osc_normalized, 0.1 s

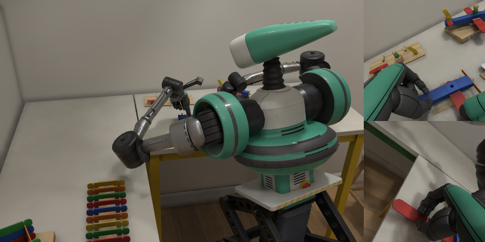R 410 43 37, 0 5 -100, 38 92 5, 11, tips 16 36 123, 23 60 124, 6 62 125, -11 43 56, -22 42 51. L 537 54 45, -12 -29 -95, -92 40 0, 2, tips 15 -35 124, 16 -60 125, 6 -44 75, -10 -40 66, -22 -39 60. Base. Camera -713 762 828, 76 -41 -50, -47 -88 1

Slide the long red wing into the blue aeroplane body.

[0.058, -0.022, -0.002, -0.007, -0.013, 0.000, 1.00, 0.000, 0.000, 0.000, 0.000, 0.000, 0.000, 0.000, 0.000, 0.000, 0.000, 0.000, 0.000, 0.000, 0.000, 0.000, 0.000, 0.000, 0.000, 0.000, 0.000, 0.000, 1.00, 0.006, -0.034, -0.013, 0.012, 0.039, -0.013, 0.000, 0.000, 0.000, 0.000, 0.006, -0.006, 0.000, 0.000, 0.000, 0.000, 0.000, 0.000]
